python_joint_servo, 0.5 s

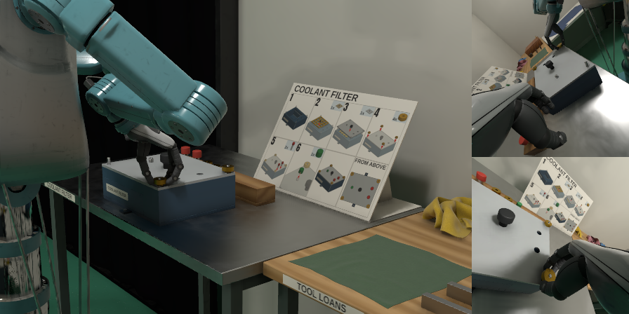R joints 47 29 -95 130 9 -114 118, 302 -113 106, 1 1 -100, 90 -44 0, 22, tips 13 31 123, 24 65 125, 5 69 126. L joints 42 50 -50 92 90 -65 -57, 439 228 124, 0 0 -100, -16 99 0, 50, tips 15 -14 124, 22 -79 125, 4 -79 125. Torso joints 418. Base. Camera -445 -1349 511, 60 76 -24, 79 -62 0
right.servo_j([0.828, 0.503, -1.657, 2.261, 0.161, -1.997, 2.055])
right.gripper.move(0.022)
right.move_thumb(0.013, 0.031, 0.123)
right.move_index(0.024, 0.065, 0.125)
right.move_middle(0.005, 0.069, 0.126)
left.servo_j([0.734, 0.869, -0.880, 1.598, 1.572, -1.130, -0.994])
left.gripper.move(0.050)
left.move_thumb(0.015, -0.014, 0.124)
left.move_index(0.022, -0.079, 0.125)
left.move_middle(0.004, -0.079, 0.125)
torso.move(0.418)
base.move(0.000, 0.000, 0.000)

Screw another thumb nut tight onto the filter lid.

right.servo_j([1.179, 0.323, -1.936, 2.145, 0.685, -2.018, 2.735])
right.gripper.move(0.006)
right.move_thumb(0.015, 0.044, 0.119)
right.move_index(0.023, 0.060, 0.123)
right.move_middle(0.006, 0.057, 0.122)
left.servo_j([0.733, 0.870, -0.880, 1.600, 1.572, -1.130, -0.993])
left.move_thumb(0.015, -0.015, 0.124)
left.move_middle(0.004, -0.079, 0.126)
